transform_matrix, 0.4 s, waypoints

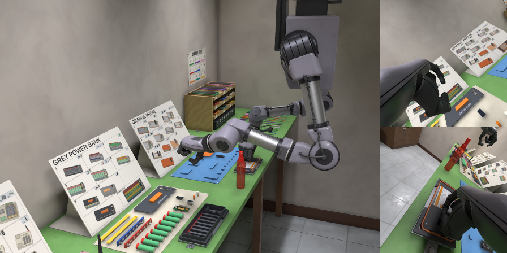R 226 -256 9, 0 1 -100, 29 96 1, 0, tips 15 41 106, 21 48 107, 5 45 63, -12 43 56, -28 40 51. L 428 230 203, 45 -21 -87, -79 36 -50, 10, tips 16 -29 108, 22 -64 110, 5 -43 74, -11 -40 66, -27 -37 59. Base. Camera 89 1575 758, 22 -93 -30, -97 -23 -2
right matrix: -0.956 0.293 0.003 0.226 0.293 0.956 0.006 -0.256 -0.001 0.006 -1.000 0.009; gripper: 0.000; thumb: 0.015 0.041 0.106; index: 0.021 0.048 0.107; middle: 0.005 0.045 0.063; ring: -0.012 0.043 0.056; little: -0.028 0.040 0.051
left matrix: -0.422 -0.785 0.453 0.428 -0.907 0.363 -0.215 0.230 0.004 -0.502 -0.865 0.203; gripper: 0.010; thumb: 0.016 -0.029 0.108; index: 0.022 -0.064 0.110; middle: 0.005 -0.043 0.074; ring: -0.011 -0.040 0.066; little: -0.027 -0.037 0.059
base: 0.000 0.000 0.000

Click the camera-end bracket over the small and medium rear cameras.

right matrix: -0.955 0.297 0.002 0.249 0.297 0.955 0.002 -0.278 -0.002 0.003 -1.000 0.039; gripper: 0.015; thumb: 0.016 0.025 0.108; index: 0.023 0.068 0.110; middle: 0.005 0.043 0.073; ring: -0.012 0.040 0.065; little: -0.027 0.037 0.059
left matrix: -0.422 -0.785 0.453 0.428 -0.907 0.364 -0.214 0.230 0.003 -0.501 -0.865 0.203; gripper: 0.011; thumb: 0.015 -0.028 0.108; index: 0.023 -0.064 0.110; ring: -0.012 -0.040 0.065; little: -0.027 -0.038 0.059
